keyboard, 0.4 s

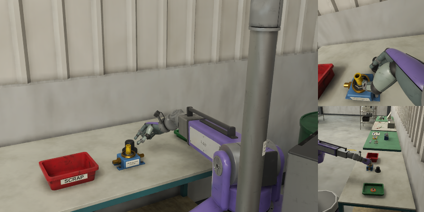R -93 645 1498, -70 68 -21, -30 -1 95, 21, tips 15 19 122, 15 74 123, 7 37 87, -8 31 78, -18 32 70. Camera 759, 0 31 95, 100 -1 0

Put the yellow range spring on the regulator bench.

> d2 s5 k1 e1 j4
